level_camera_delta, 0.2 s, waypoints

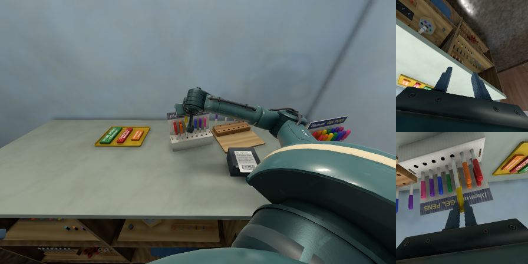R -56 292 555, -24 62 75, -96 -1 -29, 12. L -468 356 91, -21 90 37, -86 0 -50, 46. Base. Head -40 36. Camera 494, 0 58 81, 100 0 0

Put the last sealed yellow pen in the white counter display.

R500524501501499499498 L500500501500500500500 B500500500
